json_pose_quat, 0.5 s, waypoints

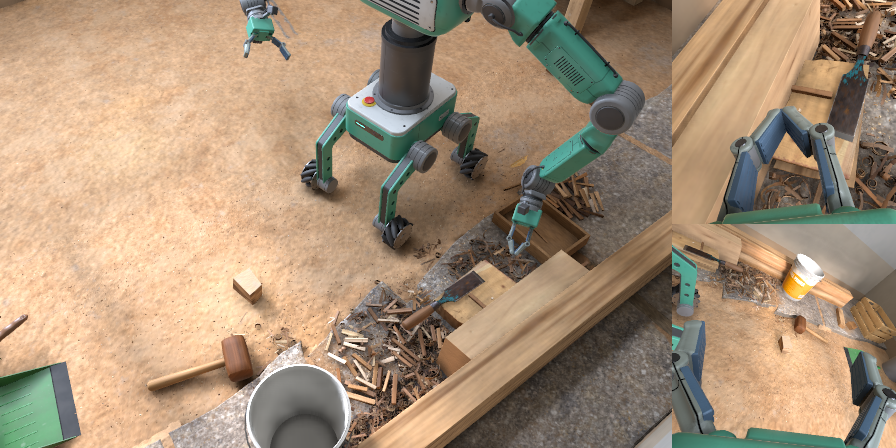R 274 -325 525, 48 82 -31, 86 -38 33, 116. L 163 569 245, 76 28 -59, 35 -94 0, 0. Base. Camera 1217 881 1613, -44 -43 -78, -69 72 -1
{"right": {"position": [0.274, -0.325, 0.525], "rotation": [0.198, -0.619, -0.521, -0.553], "gripper": 0.116}, "left": {"position": [0.163, 0.569, 0.245], "rotation": [0.081, -0.878, -0.157, -0.445], "gripper": 0.000}, "base": [0.000, 0.000, 0.000]}

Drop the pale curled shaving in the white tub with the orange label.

{"right": {"rotation": [0.198, -0.620, -0.521, -0.552]}, "left": {"position": [0.100, 0.572, 0.168], "rotation": [0.026, -0.916, -0.048, -0.397], "gripper": 0.011}}
